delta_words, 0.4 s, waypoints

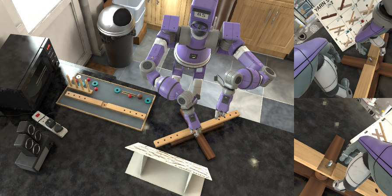R 283 1264 648, 8 100 3, 37 0 -93, 50, tips 15 14 124, 23 79 126, 7 80 125, -10 40 66. L 397 1153 690, 0 100 0, 35 0 94, 28, tips 16 -17 107, 16 -77 107, 6 -43 74, -10 -41 66. Base. Camera 1345, 1 82 57, 100 -1 0

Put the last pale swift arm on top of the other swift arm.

R left 27 up 37 away 10 cw 2 close 7t500504500i500498500m500498500r500500500 L right 0 open 1t500500500i500500500m500500500r500500500 B500500500
